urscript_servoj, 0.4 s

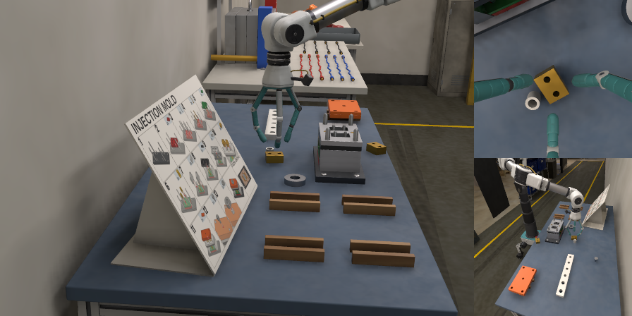R joints 82 43 -107 65 94 -67 -15, 665 -408 60, 0 0 -100, 79 62 0, 54, tips 0 -34 199, 29 16 198, -29 17 199. Torso joints 472. Base. Camera 625 1095 532, 9 -94 -33, -100 -10 1
servoj([1.4335, 0.7437, -1.8653, 1.1392, 1.6390, -1.1734, -0.2673])
rq_move(176)
set_thumb([0.000, -0.034, 0.199])
set_index([0.029, 0.016, 0.198])
set_middle([-0.029, 0.017, 0.199])
set_torso([0.472])
set_base([0.000, 0.000, 0.0000])

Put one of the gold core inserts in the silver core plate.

servoj([1.4222, 0.7362, -1.8657, 1.1263, 1.6331, -1.1567, -0.2865])
rq_move(163)
set_thumb([0.000, -0.038, 0.200])
set_index([0.033, 0.019, 0.199])
set_middle([-0.033, 0.019, 0.200])
set_base([0.000, 0.000, 0.0001])
